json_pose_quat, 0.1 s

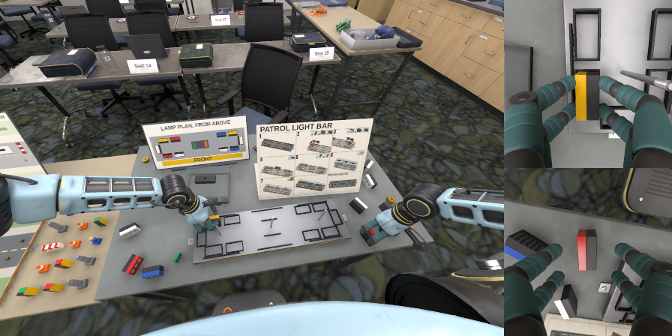R 269 -450 915, -1 1 -100, -19 98 1, 57, tips 19 -36 131, 19 37 132, -19 37 131, -19 -37 132. L 398 93 904, 0 -26 -97, -100 1 -1, 20, tips 19 17 130, 19 -19 131, -19 -19 130, -19 18 130. Base. Camera 126 -13 1534, 60 -9 -79, -15 -99 0
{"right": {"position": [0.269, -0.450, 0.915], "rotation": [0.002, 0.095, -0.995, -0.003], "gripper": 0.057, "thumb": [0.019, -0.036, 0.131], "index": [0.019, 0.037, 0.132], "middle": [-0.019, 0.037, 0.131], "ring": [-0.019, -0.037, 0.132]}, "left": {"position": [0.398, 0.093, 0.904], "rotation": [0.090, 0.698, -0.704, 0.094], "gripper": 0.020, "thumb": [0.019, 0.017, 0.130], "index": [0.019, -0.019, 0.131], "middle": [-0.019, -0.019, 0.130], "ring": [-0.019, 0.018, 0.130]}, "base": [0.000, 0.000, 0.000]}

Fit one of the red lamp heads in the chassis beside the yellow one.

{"right": {"position": [0.269, -0.451, 0.895], "rotation": [0.000, 0.099, -0.995, 0.001], "gripper": 0.038, "thumb": [0.019, -0.024, 0.131], "index": [0.019, 0.026, 0.132], "middle": [-0.019, 0.025, 0.131], "ring": [-0.019, -0.026, 0.132]}, "left": {"position": [0.397, 0.093, 0.902], "rotation": [0.091, 0.698, -0.704, 0.092], "gripper": 0.006, "thumb": [0.019, 0.007, 0.125], "index": [0.019, 0.000, 0.123], "middle": [-0.019, 0.000, 0.123], "ring": [-0.019, 0.001, 0.123]}}
